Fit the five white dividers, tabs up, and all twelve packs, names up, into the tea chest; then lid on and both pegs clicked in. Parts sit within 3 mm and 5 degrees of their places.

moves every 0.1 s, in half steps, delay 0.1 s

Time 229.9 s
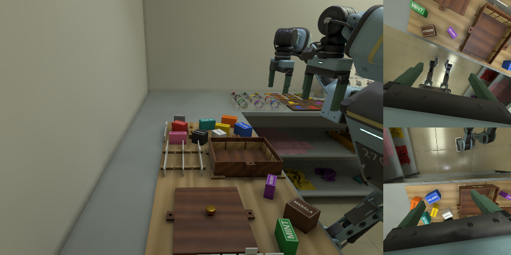C522 R596558502500600499521499402110e652524551 L591546411500600501479499598110e630519350

hold
B503499499
B512495496
B523491491
B535486487
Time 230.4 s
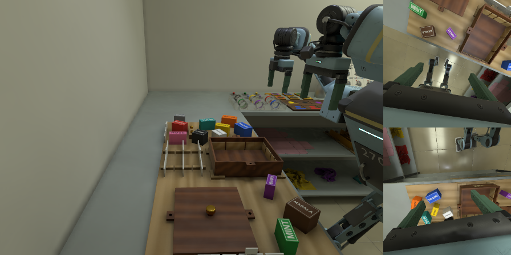C522 R595557503500600499521499402110e651524551 L590546411500600501480499598110e628519351

B545482483
B552479481
B557477479
B560476478
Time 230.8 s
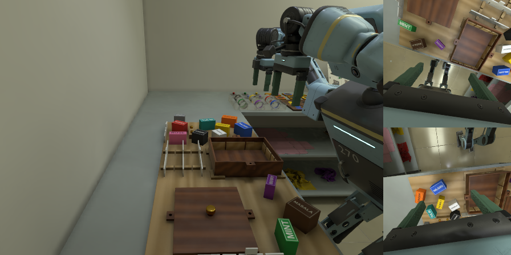C522 R576558513500600499515499401110e638524557 L567546422500600501485499599110e606519358

B561475477
B558476478
B554478479
B547481482
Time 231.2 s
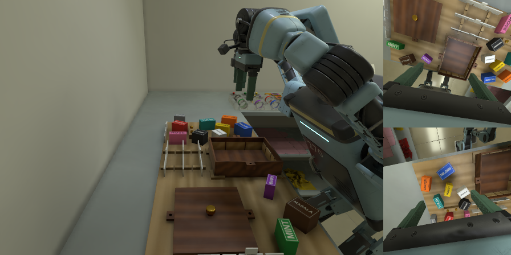C522 R554558526500600499509499400110e620524566 L539546436500600501492499600110e574519370

B538485486
B528489490
B517494493
hold
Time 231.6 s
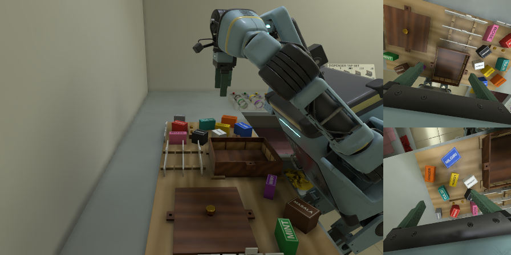C522 R542558535500600499505499400110e607524573 L523546446500600501496499600110e553519379

hold
hold
hold
hold
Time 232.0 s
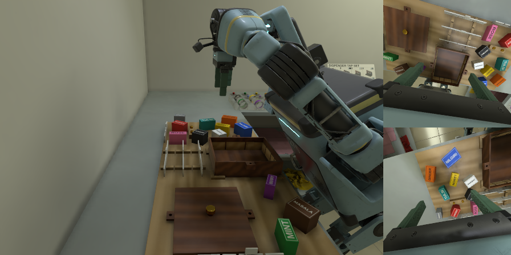C522 R543557535500600499504499400110e607523573 L524546446500600501496499600110e551519380

hold
hold
hold
R500494500 L500494500e490508501
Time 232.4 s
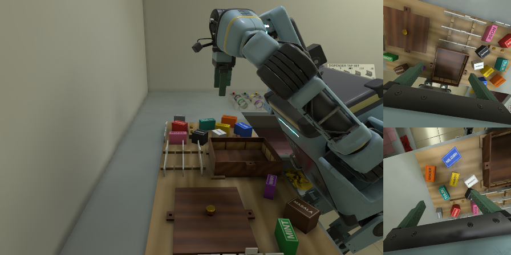C522 R543558535500600499504499400110e607524573 L523546446500600501496499600110e551519380

R500482500e504482499 L502480500e478512505
R502466500e506464497 L502464502500500502500e475506509
R502452500500500502500e507454495 L502452502e482492514
R502442500e507448493 L502442500e496474515
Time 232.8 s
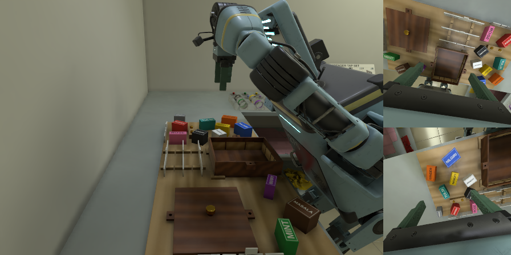C522 R543552535500600499504499400110e607520573 L523540446499600501496499600110e548520381

R502448500e505450493 L502448500e505462509
R500456500e503454496 L502456500e508458503
R500460500e504456497 L500460500e508460503
R500460500e506456497 L500460500e508460503
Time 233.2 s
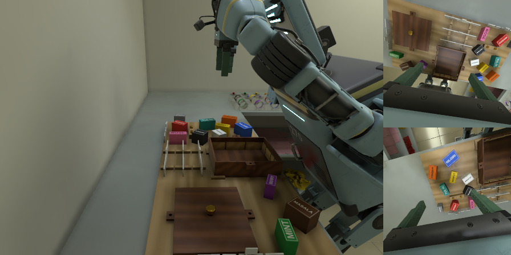C522 R543541535499600499504499400110e608509572 L524529446499600501496499600110e548513383

R500462500e506456497 L500462500e506460503
R500464500e504456497 L498464500e506462501
R498466500e504454497 L498466500e506462501
R496476501e502456500 L496478501e504468497
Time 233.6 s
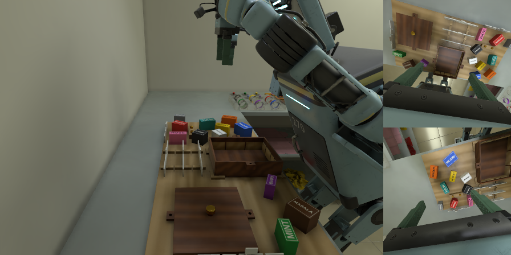C522 R543533535499600499504499400110e609499571 L524521446499600501496499600110e550504384

R496492501500500498500e496474503 L496494499500500498500e499484496
L496504499
R498504500
hold
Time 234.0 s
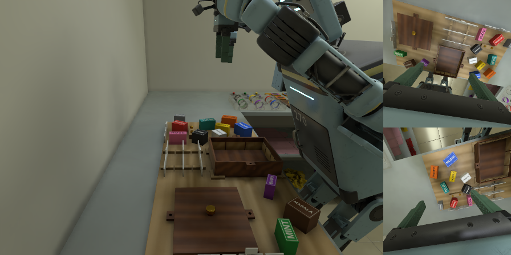C522 R542532535500600499504499400110e609493571 L523520446501600501496499600110e550500383

hold
E501501
E507516
E518543
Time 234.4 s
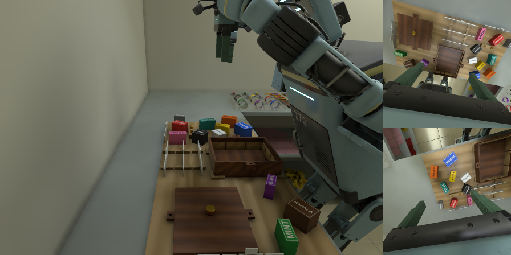C522 R542531535500600499504499400110e609494571 L523520446500600501496499600110e550500383

E530570
E535582
E531571
hold
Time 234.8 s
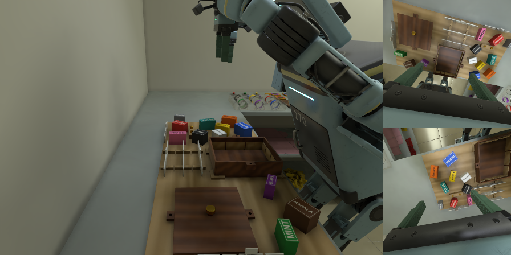C522 R542531535500600499504499400110e609493571 L523520446500600501496499600110e550500383

hold
hold
hold
hold
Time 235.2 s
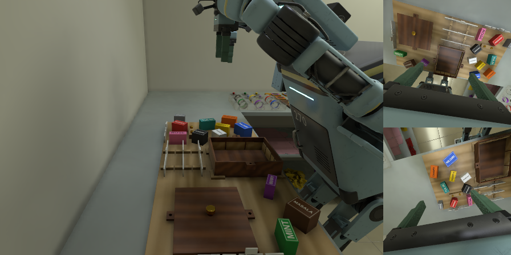C522 R542531535500600499504499400110e609493571 L523520446500600501496499600110e550500383

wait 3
R500500504
R500502512
R501506522498498502500e512514510
R501508530494498504500e517520517
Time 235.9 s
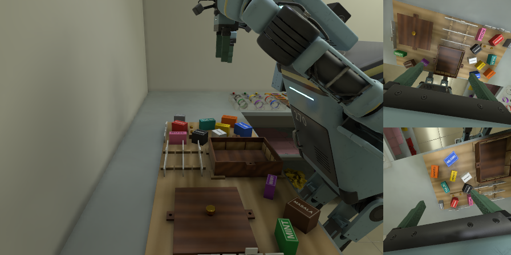C522 R542531537500600499504499400110e609494572 L523520446500600501496499600110e550500383

R501512538494498504500e517526521
R500516546494496504500e519532523
R500524550492494506500e521540527
R500528554492492506500e521548531
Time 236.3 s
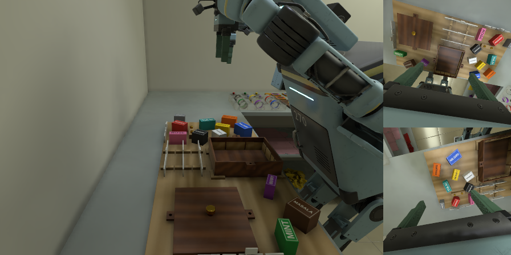C522 R542535546497600494507494400110e613500576 L523520446500600501496499600110e550500383

R500536556492490506500e517554531
R498546554490488506500e513562531
R494554550490484506500e509566528
R490560544490482504500e501570526
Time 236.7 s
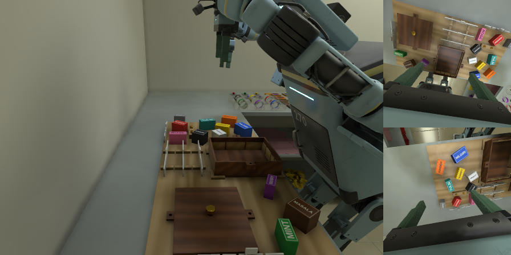C522 R542543557492599485516487402110e617512583 L523520446500600501496499600110e550500383

R485568535490478504500
R479574525492474506500e483576521
R475576513492470506500e475576517
R468576499494466504500e462572511
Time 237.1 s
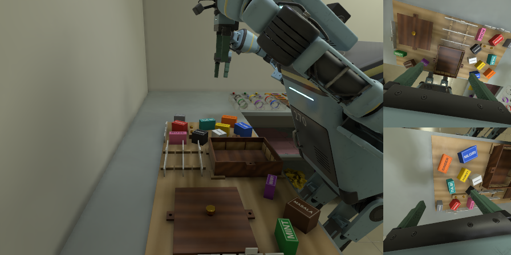C522 R538558564492597477533481408110e615528588 L523520446500600501496499600110e550500383

R462578487496462504500e454572508
R457574474498458504500
R453564464500454506500e440558498
R452564456502454506500e434546490
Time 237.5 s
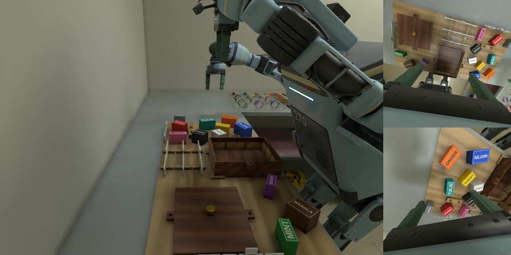C522 R530574560497596472559479422110e606543589 L523520446500600501496499600110e550500383

R448550450504454508500e435534486
R450544446508452506500e433528481
R452536446510452506500e431520477
R452528446512454506500e435510476
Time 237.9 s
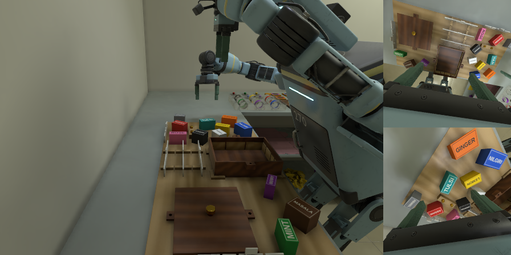C522 R519585550502597475584485447110e591552586 L523520446500600501496499600110e550501383

R456520448514456509500e437504474
R460512452514458509500e439496472
R464510457514462507500e445492472
R467504463514466507500e453488474
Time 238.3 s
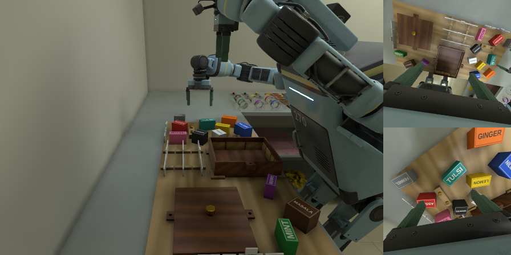C522 R510589539503599485597494476110e577553580 L523520446500600501496499600110e550501383

R471502467514470505500e457488474
R477500473514474505500e463488477
R481498479512478504500e475486483
R487498483508484504500e480488487
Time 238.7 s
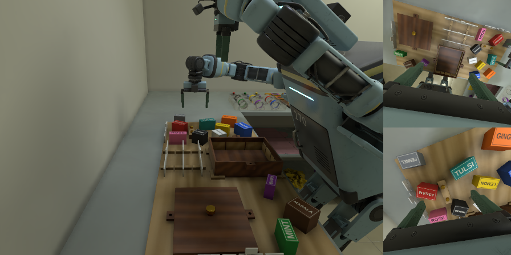C522 R504589532501600496600499497110e568550575 L523520446500600501496499600110e550500383

R490498490506490502500e484492489
R494500494
R498498500500498500500
R500500500
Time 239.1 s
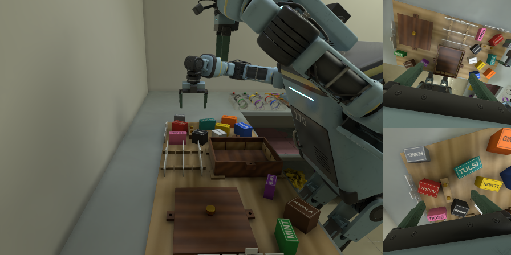C522 R502589530500600500600500504110e565548573 L523520446500600501496499600110e550500383

hold
hold
L498502496500504500500
L496506488500510500460e503496484
L493520470500526500460e503494462
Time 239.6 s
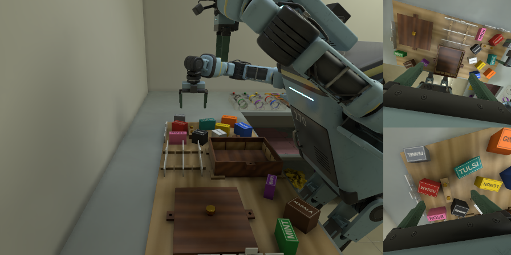C522 R502589530500600500600500504110e565548573 L523520445500600501497499600110e550501383

L488534452500542500460e504496440
L484548435500554500460e505500426
L485556425500562500460e503512416
L487562421500566498464e503522416
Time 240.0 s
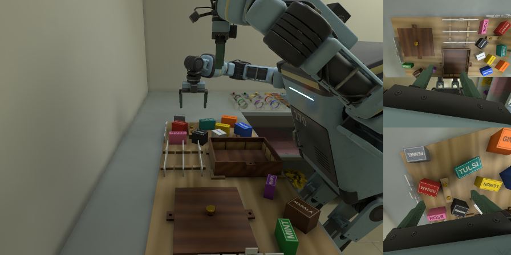C522 R502589530500600500600500504110e565548573 L521527436500600501525499597057e551500371

L489562422500568500500e507526416
L491562422500570500500e505538420
L493560424500570500500e503548424
L495560424500568500500e505550430
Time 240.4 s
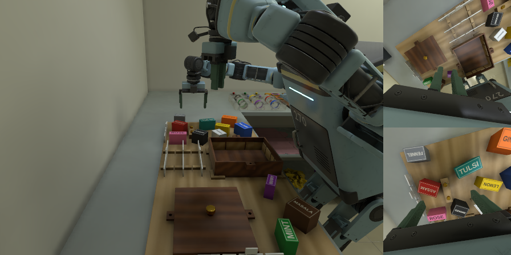C522 R502589530500600500600500504110e565548573 L518540419500600501568499573021e552506353

L499560422500568500500
L501562422498568500500
L503562422498568500500
L505560424500568500500
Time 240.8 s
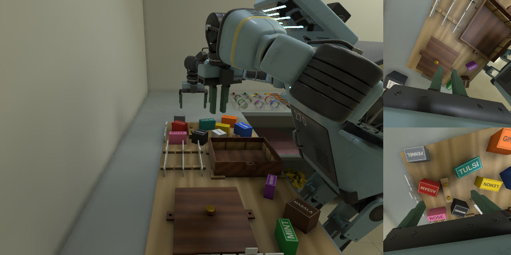C522 R502589530500600500600500504110e565548573 L518553403500600501595500531021e554518338

L509562424500568500500e534546437
L511562422498568500500e540540439
L513562422498568500500
L515560425500568500500
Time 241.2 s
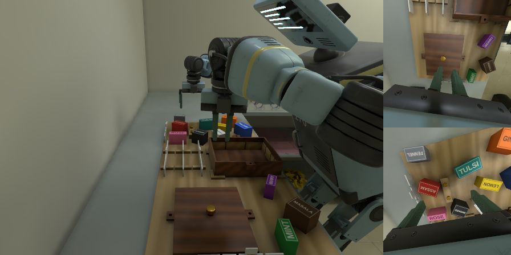C522 R502589530500600500600500504110e565549573 L520567386500600500598500481021e562528324

L517560425500568500500
L521562423500570500500
L523562423500568500500e564530454
L525562425498568500500
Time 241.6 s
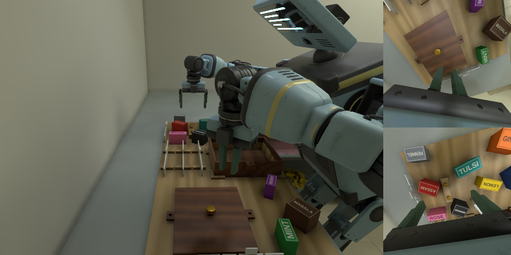C522 R502589530500600500600500504110e565549573 L524580370500600501577500436021e573538312

L527562425498568500500
L529564425500568500500
L529560427500566500500
L526554439500556500500
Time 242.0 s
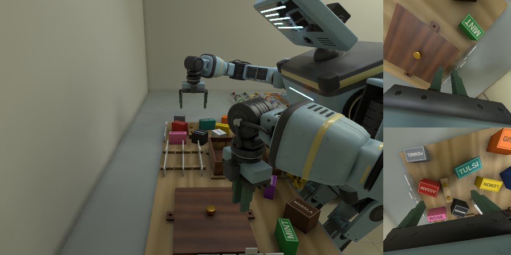C522 R502589530500600500600500504110e565549573 L530594353500600500536500407021e588544303

L522548455500542500500
L513534474500524500500
L504518490500510500500
L500506498
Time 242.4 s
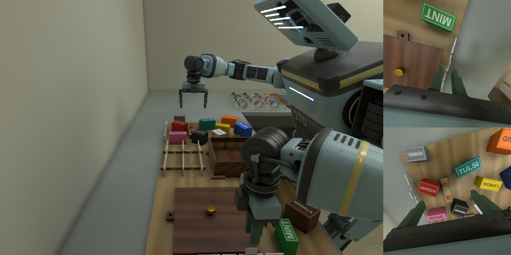C522 R502589530500600500600500504110e565548573 L534604343500600500505500400021e598547300

hold
hold
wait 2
L500502498
L502506498
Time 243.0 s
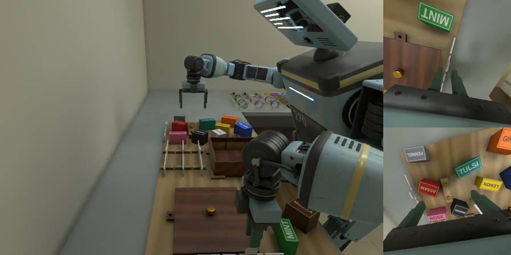C522 R502589530500600500600500504110e565548573 L534605343500600500504500400021e598547300

L504512496
L502520498
L502526498
L500528498
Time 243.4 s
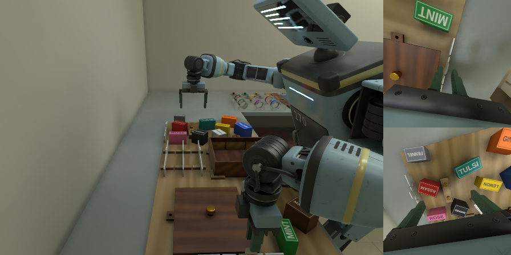C522 R502589530500600500600500504110e565548573 L535608342500600500504500400021e599548300

L500526500
L500524500
L500516500
L500508500
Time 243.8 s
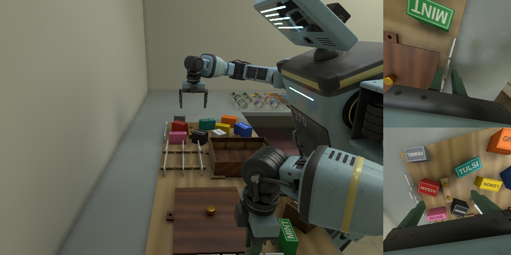C522 R502589530500600500600500504110e565548573 L535613342500600500504500400021e598549300

hold
hold
L500500500500500500479
hold
hold
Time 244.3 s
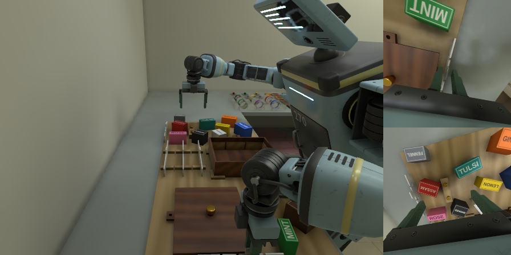C522 R502589530500600500600500504110e565548573 L535614342500600500504500400015e598549300

hold
hold
hold
R496502500 L500488500
R488504500500500500460 L500474500
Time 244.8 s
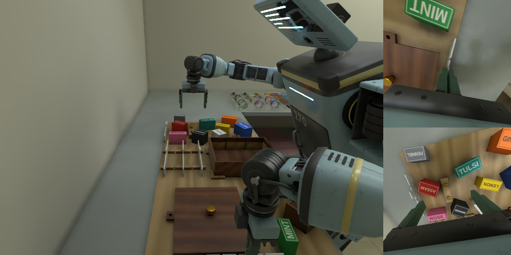C522 R502589530500600500600500504110e565548573 L535614342500600500504500400003e598549300

R466510499500500500460 L500450500
R444518498502500500460 L500432502
R418530497502500502460 L499422514500496500500
R402540496500500502460 L503424530500488500500
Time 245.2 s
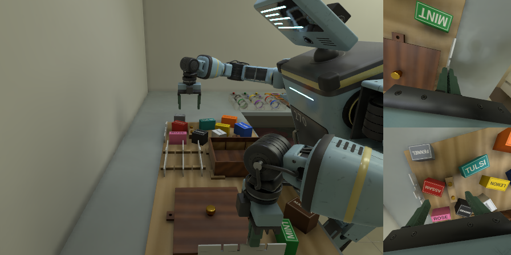C522 R496591530500600500600500504077e560549569 L535604342500600500504500400003e599547300

R398544496500500500460 L506440560500476500500
R402542496500500502471 L507458590500466498500e443482518
R422538497502500502500 L510478608500460498500e427484527
R444532500e466500445 L514494619500456500500e421488535
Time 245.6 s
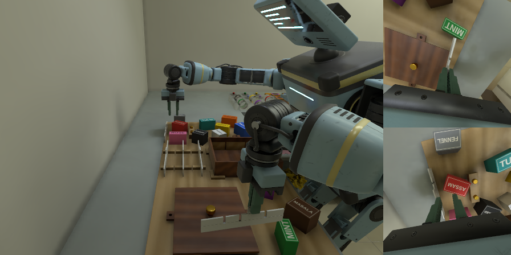C522 R475600529500600499600500504020e547552554 L536591354500600500520500402003e591544302

R468520499 L517504621502454500500e414492547
R486504499 L517502621502452500500
R498506500 L521504623502452498500
L523504623502454500500
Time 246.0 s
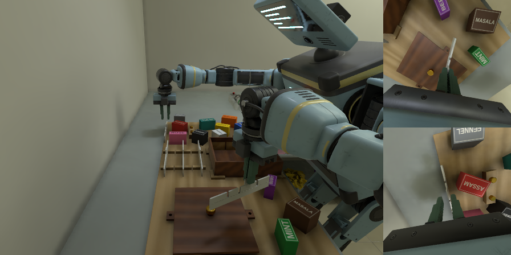C522 R467605528500600500600500504019e542552546 L539590380500600500551500414003e573542312

L525504623502454500500e413490585
L527502621502452500500e418486593
L529502621502452500500e424486603
L531504621502452500500e432488612
